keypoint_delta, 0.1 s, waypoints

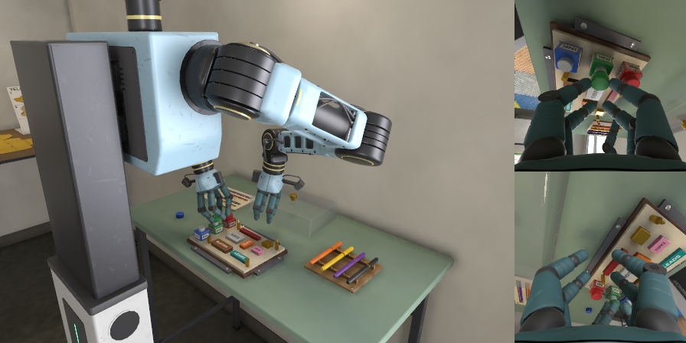R 22 480 944, -15 99 4, -27 0 -96, 30, tips 19 -23 131, 19 23 131, -19 23 131, -19 -23 131. L -107 482 941, 30 94 -16, 47 0 88, 21, tips 19 19 131, 19 -19 131, -19 -13 129, -19 11 129. Base. Camera 557, 0 35 94, 100 0 0

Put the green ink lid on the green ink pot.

R500501500499499495501499504t500500500i500500500m500499499r500500500 L501500501492501488506501513t500496499i500508498m500500500r500499500 B500500500
